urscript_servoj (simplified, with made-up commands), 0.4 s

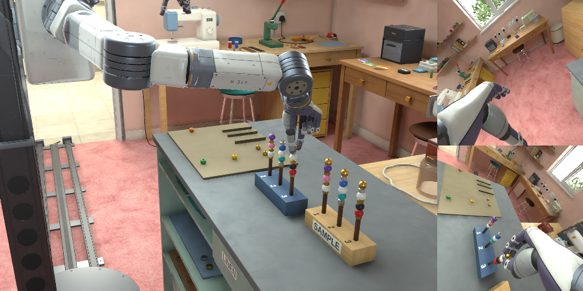R joints 57 79 -62 72 119 -64 -64, 517 -535 172, 0 1 -100, 70 71 1, 7, tips 15 36 124, 24 58 125, 6 58 125, -10 40 62, -21 40 56. L joints 79 74 -51 117 69 -96 52, 500 375 385, 0 0 -100, -96 -29 0, 96, tips 15 12 123, 21 -106 124, 4 -106 125, -13 -107 122, -28 -104 102. Torso joints 760. Base. Camera -22 -1452 591, 33 87 -37, 93 -36 0
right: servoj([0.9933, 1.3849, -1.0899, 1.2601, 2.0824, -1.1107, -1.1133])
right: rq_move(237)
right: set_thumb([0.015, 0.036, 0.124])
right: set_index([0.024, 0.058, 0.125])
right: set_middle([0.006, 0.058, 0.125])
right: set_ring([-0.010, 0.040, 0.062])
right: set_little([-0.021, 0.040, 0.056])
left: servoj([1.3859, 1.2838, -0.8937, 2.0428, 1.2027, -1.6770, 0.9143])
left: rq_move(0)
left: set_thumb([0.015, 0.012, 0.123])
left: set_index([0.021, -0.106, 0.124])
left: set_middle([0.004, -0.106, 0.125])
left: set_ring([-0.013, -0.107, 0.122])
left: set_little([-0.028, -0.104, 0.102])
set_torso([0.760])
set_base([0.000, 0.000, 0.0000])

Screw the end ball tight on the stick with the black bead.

right: servoj([0.9938, 1.3877, -1.0912, 1.2675, 2.0749, -1.1037, -1.0998])
right: rq_move(255)
right: set_thumb([0.017, 0.051, 0.119])
right: set_index([0.022, 0.048, 0.122])
right: set_middle([0.006, 0.051, 0.122])
right: set_ring([-0.010, 0.041, 0.058])
right: set_little([-0.021, 0.040, 0.053])
set_base([0.000, 0.000, -0.0001])
